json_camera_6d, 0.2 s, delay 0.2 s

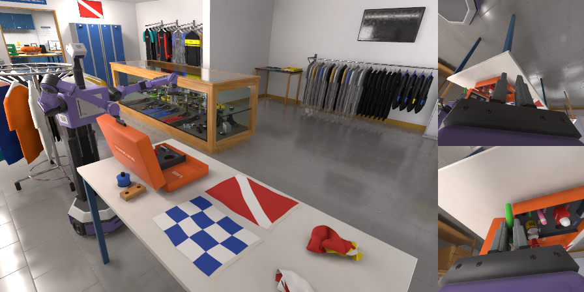R -632 -39 1580, 24 97 7, 77 -24 59, 15. L -374 -351 2020, 3 100 -6, 99 -2 10, 20. Base. Camera 776, 2 -91 -41
{"right": {"position": [-0.632, -0.039, 1.580], "rotation": [-0.588, 0.086, 0.804, 0.772, -0.236, 0.590], "gripper": 0.015}, "left": {"position": [-0.374, -0.351, 2.020], "rotation": [-0.099, 0.066, 0.993, 0.995, -0.019, 0.100], "gripper": 0.020}, "base": [0.000, 0.000, 0.000]}

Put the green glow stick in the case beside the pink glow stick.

{"right": {"position": [-0.569, -0.035, 1.567], "rotation": [-0.398, 0.267, 0.877, 0.872, -0.187, 0.453], "gripper": 0.010}, "left": {"position": [-0.374, -0.351, 2.020], "rotation": [-0.099, 0.066, 0.993, 0.995, -0.019, 0.100], "gripper": 0.020}, "base": [0.000, 0.000, 0.000]}
